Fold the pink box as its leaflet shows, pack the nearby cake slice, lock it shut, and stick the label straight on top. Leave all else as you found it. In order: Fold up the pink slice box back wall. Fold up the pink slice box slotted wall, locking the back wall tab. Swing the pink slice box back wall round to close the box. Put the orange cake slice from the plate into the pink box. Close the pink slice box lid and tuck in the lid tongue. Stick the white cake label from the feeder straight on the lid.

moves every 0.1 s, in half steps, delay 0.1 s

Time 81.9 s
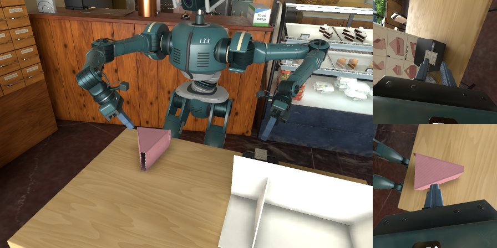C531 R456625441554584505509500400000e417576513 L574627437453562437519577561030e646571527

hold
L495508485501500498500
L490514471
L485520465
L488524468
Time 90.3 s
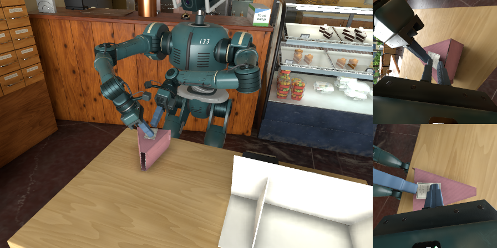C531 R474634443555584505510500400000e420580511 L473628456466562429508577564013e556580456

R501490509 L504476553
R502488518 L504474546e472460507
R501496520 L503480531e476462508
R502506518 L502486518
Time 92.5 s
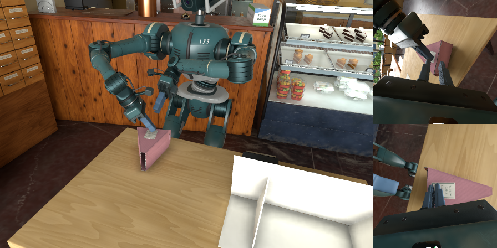C531 R474632452554584505510500400008e413578517 L474619469466562429508577564026e549572458

R481454499500500500540e497468503 L500474500500500500535
R479450499500500500540e496468505 L500476500
R479448499500500500534e496476505 L500484500
R480444497e495478507
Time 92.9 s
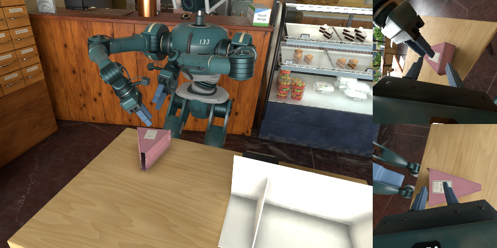C531 R471623451554584506510500401044e412573518 L475614469466562430508577564062e550569458

R481452499
R484458498
R490474498
hold
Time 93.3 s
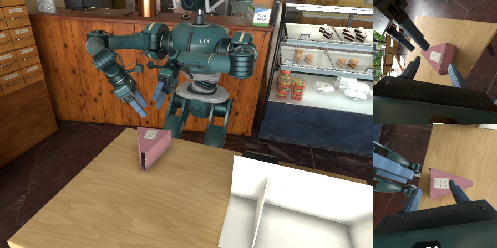C531 R467612451554584505510500400069e411568519 L474613469466562429508577564070e549568458

hold
hold
hold
hold
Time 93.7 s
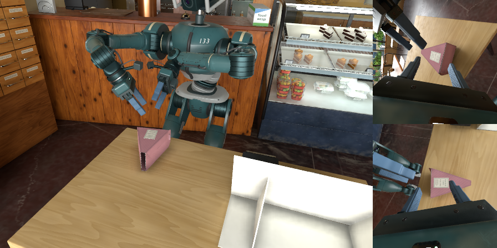C531 R466611451554584505510500401069e411568519 L474613469466562429508577564070e549568458

hold
hold
hold
hold
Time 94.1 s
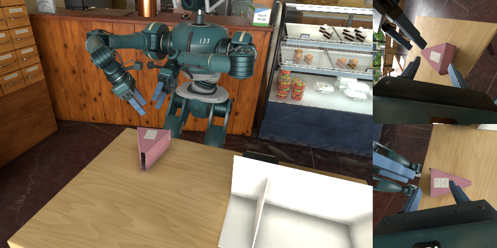C531 R466611451554584505510500401069e411568519 L474613469466562429508577564070e549568458

done
